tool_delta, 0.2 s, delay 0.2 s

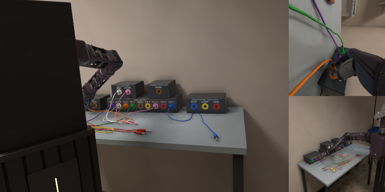R -355 317 1447, 31 66 69, -91 -1 41, 3, tips 14 28 104, 13 49 105, 6 37 53, -9 36 47, -18 35 43. Base. Camera 363, -2 19 98, 100 8 0

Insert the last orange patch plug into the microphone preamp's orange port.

R501500499500500500504t500498500i500502500m500500501r500500500l500500500 B500500500
